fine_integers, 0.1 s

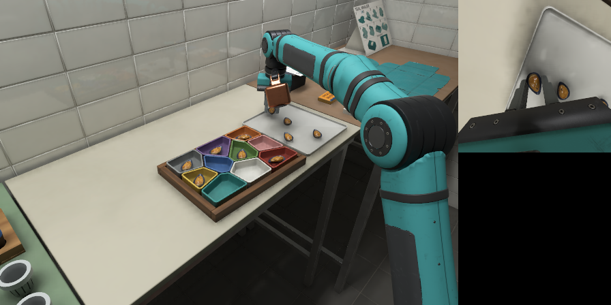R 860 -293 33, 0 0 -100, -71 -71 0, 28. Camera 146 433 539, 66 -50 -57, -60 -80 0
85968,-29298,3309,-29019,11991,44,2779

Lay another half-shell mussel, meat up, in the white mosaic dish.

85392,-28489,6120,-28724,12610,12,2516
